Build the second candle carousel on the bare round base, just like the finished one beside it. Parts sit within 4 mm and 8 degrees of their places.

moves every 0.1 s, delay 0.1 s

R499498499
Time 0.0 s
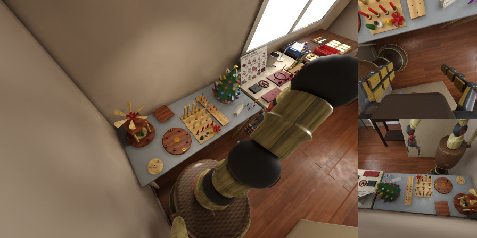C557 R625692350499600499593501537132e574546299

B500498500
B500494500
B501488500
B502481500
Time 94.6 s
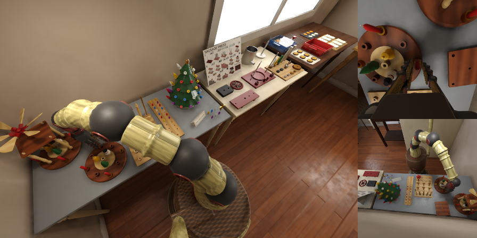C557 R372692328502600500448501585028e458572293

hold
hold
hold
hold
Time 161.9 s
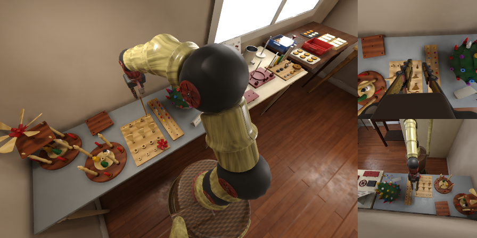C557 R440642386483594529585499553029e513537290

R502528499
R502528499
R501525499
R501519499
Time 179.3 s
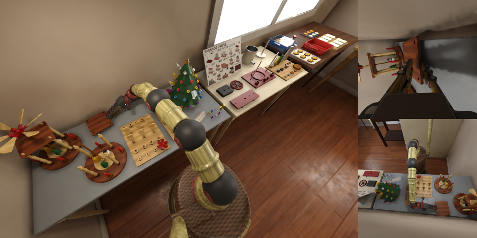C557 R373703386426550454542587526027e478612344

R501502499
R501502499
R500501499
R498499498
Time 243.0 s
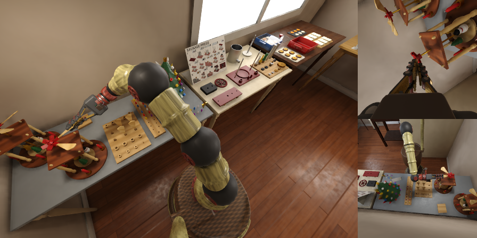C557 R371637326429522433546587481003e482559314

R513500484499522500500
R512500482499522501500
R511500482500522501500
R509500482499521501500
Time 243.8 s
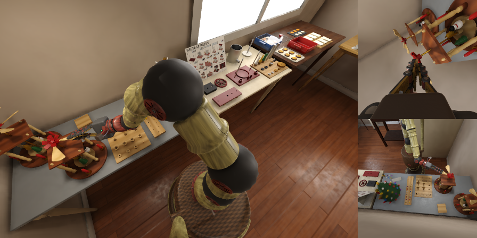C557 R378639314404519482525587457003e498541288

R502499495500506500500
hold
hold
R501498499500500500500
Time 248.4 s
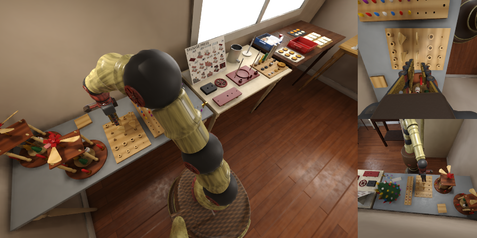C557 R407664350495600499556502417020e486543297

R503519499
R502509498
R501502498
hold
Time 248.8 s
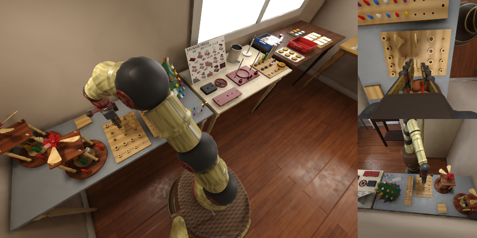C557 R408673350500600499554499416020e482547299

hold
R501499500
hold
hold
hold
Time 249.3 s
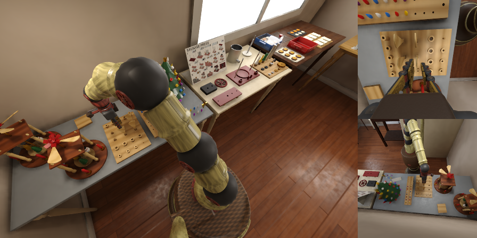C557 R407674350500600499554500416020e481548300

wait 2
R502500499
R501504499501501500500
R501510499
R501516499
R501520499
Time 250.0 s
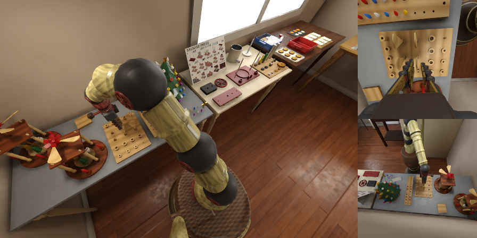C557 R407677350500600500553500415020e480548300

R501520499
R501515499500500500500
R501509499
hold
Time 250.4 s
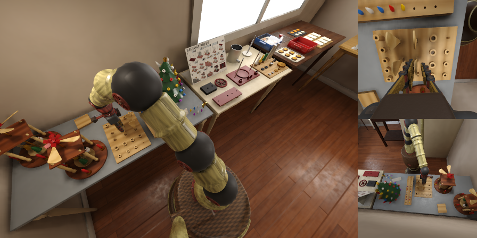C557 R407685349500600500553500415020e478551302

hold
R502498499500500500480
hold
hold
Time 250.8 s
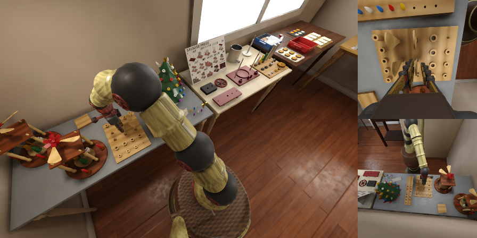C557 R407685349500600500553500415020e477552302

hold
hold
hold
hold
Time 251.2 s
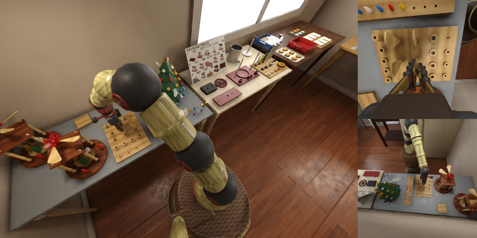C557 R407686349501600500553500415003e477552302

hold
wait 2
R501494500
R501489500
R501479499
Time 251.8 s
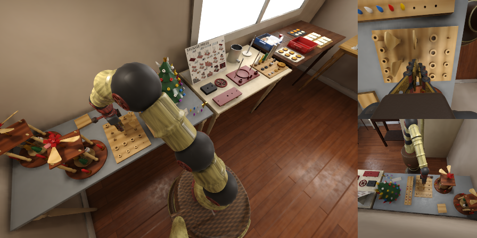C557 R407686349500600500553500415003e477552302

R501472499500499501500
R498465499499496504500
R495463499498493507500
R491464499497489511500
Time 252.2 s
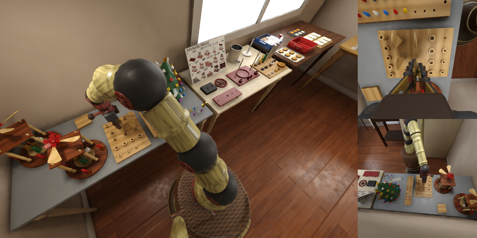C557 R407677349499600500554500416003e481548300

R488468499496486515500
R485473499494482519500
R482477499494479521500
R481479499494478523500
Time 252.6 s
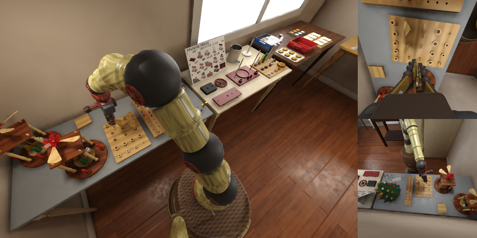C557 R401663349480598492569509428003e489543299

R480479498493478523500
R481479498493478523500
R481480498493478523500
R481481497493478524500
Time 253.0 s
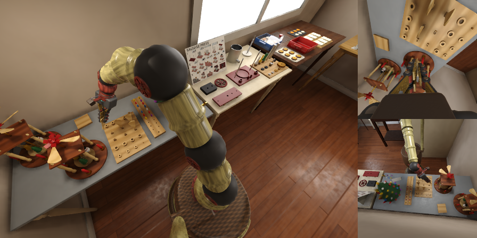C557 R393655348456586474583527451003e491544304

R481480497493478524500
R481479497493477524500
R482479497493477524500
R482480496493477524500
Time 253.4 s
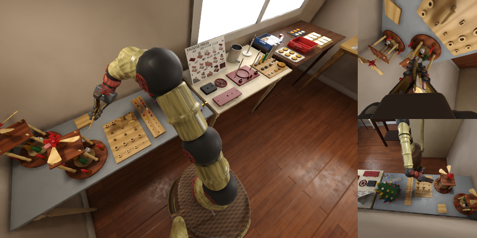C557 R385647347443566451582551473003e488551314

R482480496493477524500
R482480495493478523500
R483482494493479522500
R484486490493482519500
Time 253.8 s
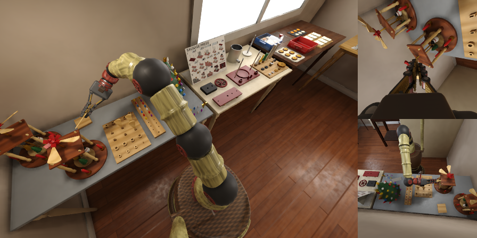C557 R377639346445542428567574492003e480565325

R485490487494486515500
R488494484496491510500
R491497485498494506500
R495498488
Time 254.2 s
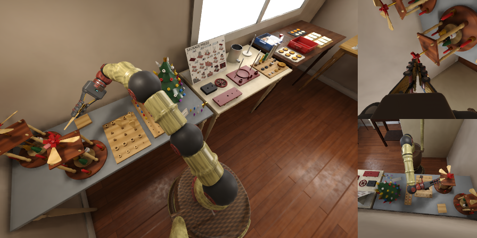C557 R371635343453527416552585498003e472578329

R497500492
hold
hold
hold
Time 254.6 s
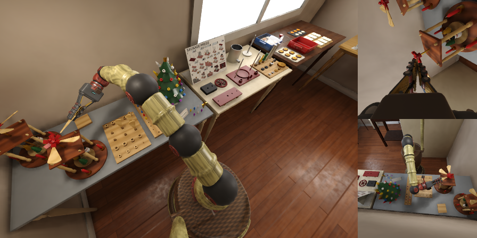C557 R368635339455524414549587499003e470580329

hold
R502498499500500501500
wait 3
R501499498
R501499496
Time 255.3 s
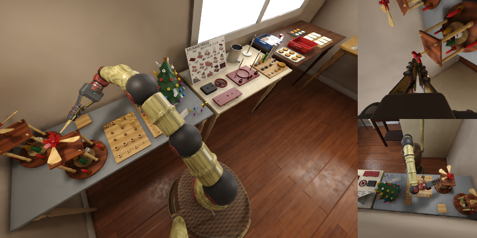C557 R368635339455524414548588499003e470580329

R500499495500500499500
R500498495
R500499495
R500499494
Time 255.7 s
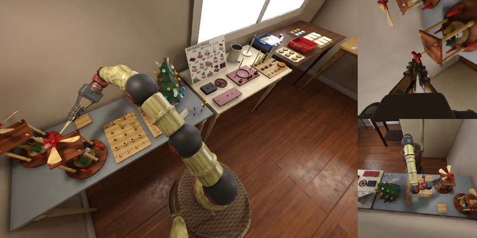C557 R368636337455524414549587499003e470579328

R499499494
R499497494501499500500
R499496495501499499500
R500495495502500499500
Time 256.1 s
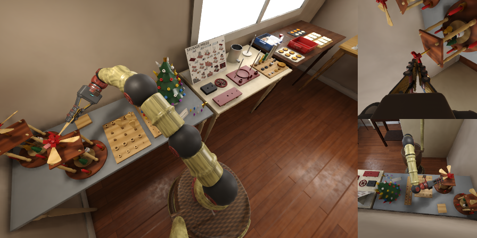C557 R367636335456524414549587499003e469579327

R500496494
R500498494
R499500494
R498501494
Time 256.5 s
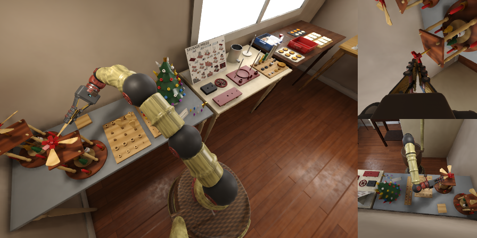C557 R366635334456526414550586501003e469577326

R499500495
R500498497
hold
hold
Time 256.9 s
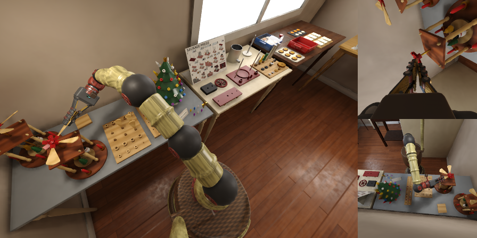C557 R365636332456526414550586501003e468577325

hold
R502498499500500500500
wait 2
R501498498
R501498497
R501499495500501500500
